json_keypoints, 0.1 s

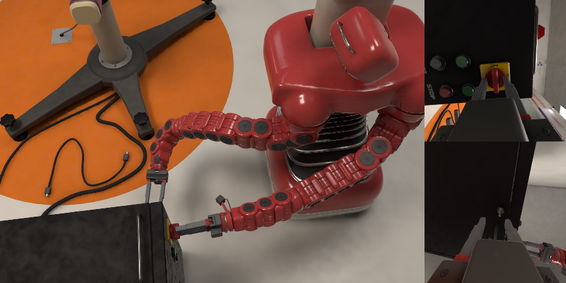R 218 -731 319, 98 -18 0, 18 98 0, 42. L 399 -622 511, 8 -100 0, 0 0 100, 34. Camera 835 -503 1867, -49 1 -87, 11 99 -5
{"right": {"points": [99.5, -709.9, 318.8, 212.2, -761.4, 318.7, 223.1, -700.7, 318.9]}, "left": {"points": [389.1, -502.6, 511.1, 398.7, -622.2, 537.8, 398.5, -622.1, 483.8]}}

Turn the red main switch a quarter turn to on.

{"right": {"points": [85.4, -709.6, 317.8, 198.1, -761.2, 318.0, 209.0, -700.4, 318.3]}, "left": {"points": [388.5, -506.1, 511.7, 398.5, -625.7, 538.3, 398.4, -625.6, 484.3]}}
